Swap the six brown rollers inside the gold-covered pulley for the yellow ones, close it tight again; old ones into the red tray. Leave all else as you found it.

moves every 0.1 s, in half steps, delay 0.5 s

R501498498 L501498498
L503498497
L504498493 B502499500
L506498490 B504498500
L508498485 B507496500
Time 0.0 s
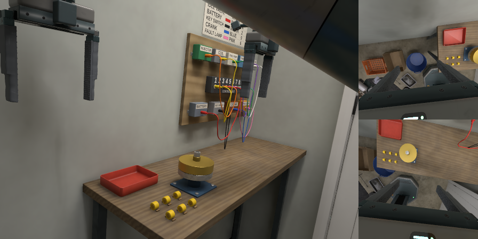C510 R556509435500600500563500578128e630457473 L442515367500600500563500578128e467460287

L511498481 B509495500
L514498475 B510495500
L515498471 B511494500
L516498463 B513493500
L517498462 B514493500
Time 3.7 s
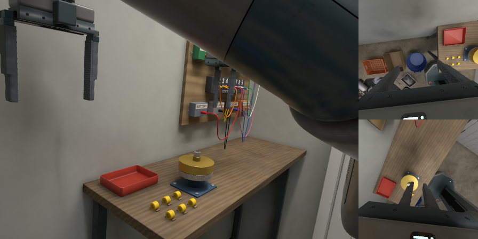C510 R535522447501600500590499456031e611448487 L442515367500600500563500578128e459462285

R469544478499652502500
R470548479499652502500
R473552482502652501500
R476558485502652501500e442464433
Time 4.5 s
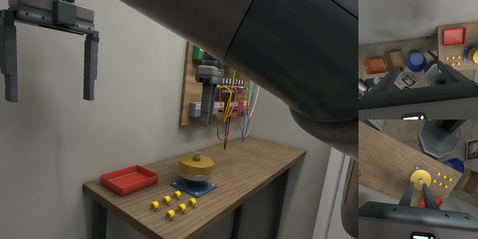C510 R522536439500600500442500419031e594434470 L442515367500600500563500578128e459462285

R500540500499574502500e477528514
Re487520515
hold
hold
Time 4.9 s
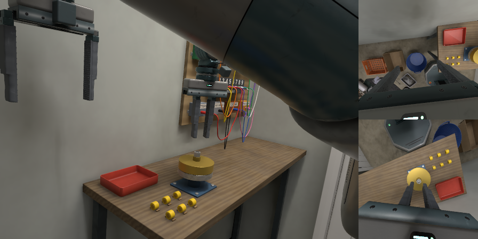C510 R519547437500600500401500484031e585429459 L442515367500600500563500578128e459462285

hold
hold
hold
hold
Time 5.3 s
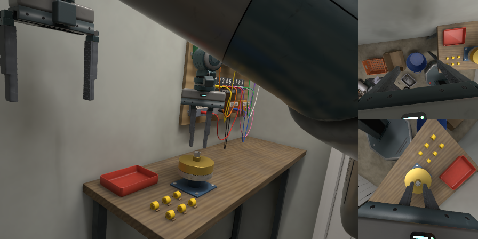C510 R519552438500600500401500516031e583432461 L442515367500600500563500578128e459462285

hold
R506498500
hold
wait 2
R503514500e492522515
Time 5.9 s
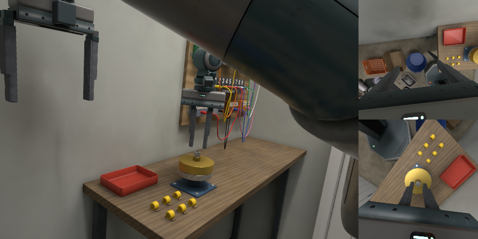C510 R519552437500600500401500516031e583432461 L442515367500600500563500578128e459462285

R502528501500502500500e486538528
R502540501e484552539
R502540501e486554541
R503530500e489542530
Re493526518
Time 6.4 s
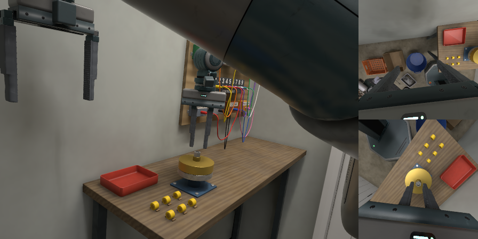C510 R519552437500600500401500516031e583432461 L442515367500600500563500578128e459462285

R503504500
hold
hold
R502498501500500500469
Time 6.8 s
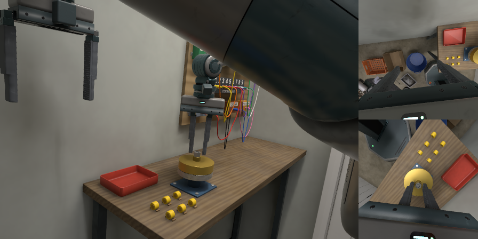C510 R519558438500600500401500517031e581438465 L442515367500600500563500578128e459462285

hold
R503498500
hold
R503498500500492500500e498512511
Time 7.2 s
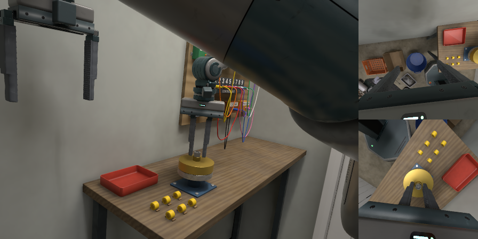C510 R519559437500600500401500517031e581440467 L442515367500600500563500578128e459462285

R504500498500454500500e508556552
R503498500500410500500e513582573
R503498500500372500500
R503498500500354500500
R503498500500348500500
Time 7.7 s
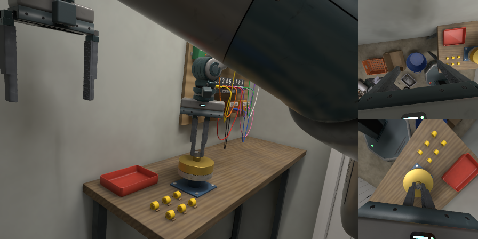C510 R519559437500600500401500517018e581440468 L442515367500600500563500578128e459462285

R503498500500346500500
R503498500500346500500e503548530
R503498500500346500500
R503498500500346500500
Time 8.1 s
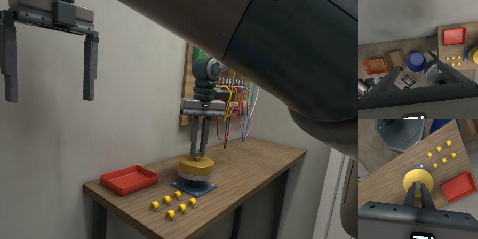C510 R519559437500600500407500462018e583451477 L442515367500600500563500578128e459462285

R503498500500348500500e501540520
R503498500500348500500
R504498501500346500500
R504498501500346500500e500536516
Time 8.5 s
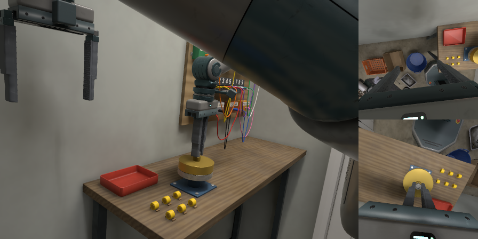C510 R519559437500600500456500410018e584457482 L442515367500600500563500578128e459462285

R504498501500346500500
R504498501500346500500
R504498501500346500500e499530510
R504496501500346500500
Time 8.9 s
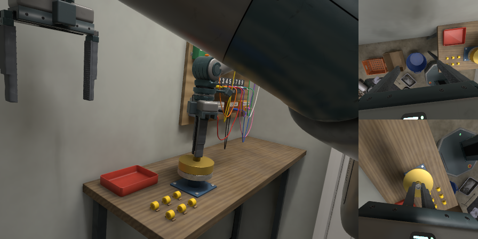C510 R519559437500600500535500406018e584463485 L442515367500600500563500578128e459462285

R503496500502346501500
R503496500502346501500
R503496500502346501500e496528507
R503496500502346501500
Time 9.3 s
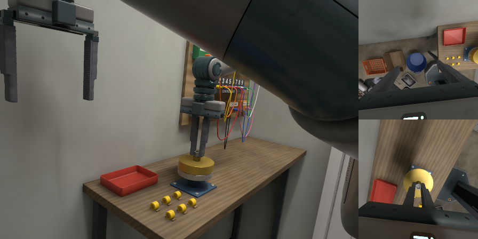C510 R519559437500600500596500473018e585470488 L442515367500600500563500578128e459462285

R503496500502346501500
R503496500502346501500e496524505
R503496500502354501500
R503496500502392501500
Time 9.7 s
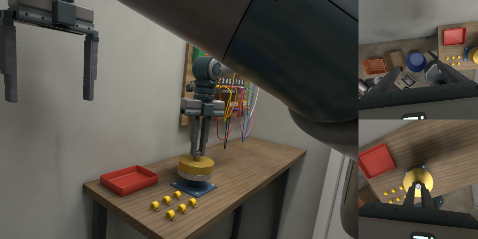C510 R519559437500600500585500552018e585475489 L442515367500600500563500578128e459462285

hold
hold
hold
hold
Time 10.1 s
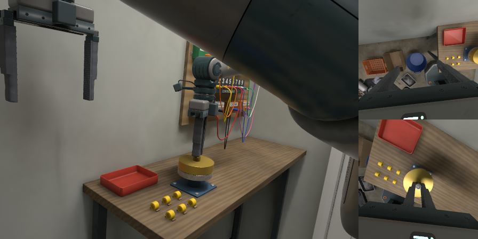C510 R519559437500600500520500598018e585478490 L442515367500600500563500578128e459462285

hold
R503496500500502500513
R503496500500514500500
R502498501500552500500e498490496
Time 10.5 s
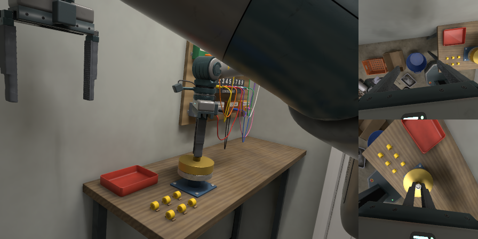C510 R519559437500600500493500600018e585480491 L442515367500600500563500578128e459462285

R502500501500596500500
R502500501500630500500
R503498500500646500500e498478493
R503498500500654500500
